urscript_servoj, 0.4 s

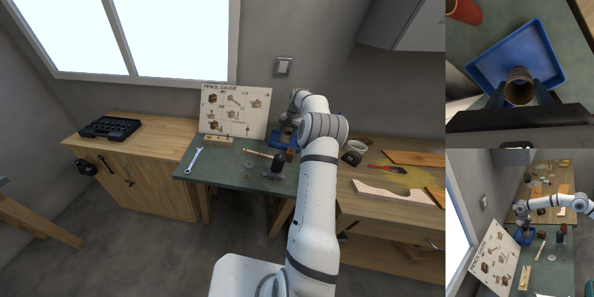R joints 4 47 55 0 78 -149, 745 -50 66, -1 0 -100, -58 -82 0, 52. Torso joints 398. Camera 7 167 558, 74 15 -65, 20 -98 0
servoj([0.0724, 0.8223, 0.9679, -0.0022, 1.3564, -2.6000])
rq_move(135)
set_torso([0.398])

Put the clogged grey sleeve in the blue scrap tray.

servoj([0.0724, 0.8285, 0.9761, -0.0022, 1.3427, -2.5999])
rq_move(86)
